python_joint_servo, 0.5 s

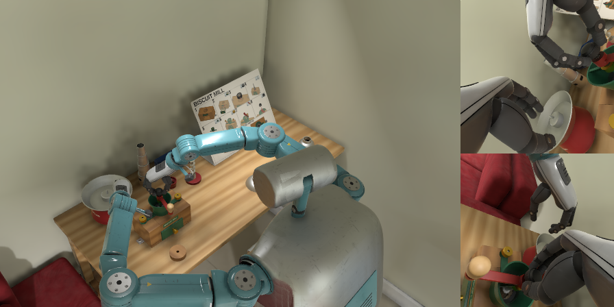R joints 117 -1 -94 63 89 -55 15, 625 114 195, 9 -3 -100, 63 78 3, 20, tips 16 29 124, 21 63 126, 5 65 125. L joints 116 56 -99 99 67 -35 17, 680 239 203, 44 0 -90, -74 57 -36, 40, tips 15 -19 124, 21 -74 125, 4 -74 125. Torso joints 173. Base. Camera -279 704 1290, 52 -55 -66, -71 -70 2
right.servo_j([2.047, -0.016, -1.645, 1.100, 1.547, -0.963, 0.268])
right.gripper.move(0.020)
right.move_thumb(0.016, 0.029, 0.124)
right.move_index(0.021, 0.063, 0.126)
right.move_middle(0.005, 0.065, 0.125)
left.servo_j([2.032, 0.983, -1.730, 1.727, 1.168, -0.605, 0.305])
left.gripper.move(0.040)
left.move_thumb(0.015, -0.019, 0.124)
left.move_index(0.021, -0.074, 0.125)
left.move_middle(0.004, -0.074, 0.125)
torso.move(0.173)
base.move(0.000, 0.000, 0.000)

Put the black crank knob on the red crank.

right.servo_j([2.043, -0.015, -1.647, 1.102, 1.543, -0.959, 0.270])
right.gripper.move(0.026)
right.move_thumb(0.016, 0.025, 0.124)
right.move_index(0.021, 0.067, 0.125)
right.move_middle(0.005, 0.069, 0.125)
